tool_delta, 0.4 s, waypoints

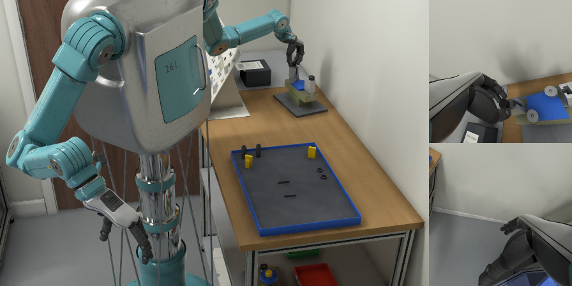R -196 795 893, 0 100 0, 86 0 -51, 96, tips 15 -12 123, 21 106 124, 4 106 125. L 308 882 2064, 0 100 -1, -68 -1 -73, 22, tips 15 -28 124, 24 -65 125, 7 -66 125. Base. Camera 1888, 0 52 85, 100 1 0

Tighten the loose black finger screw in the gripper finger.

R500501500 L500499500501500413502t500501500i500499500m500499500 B500500500
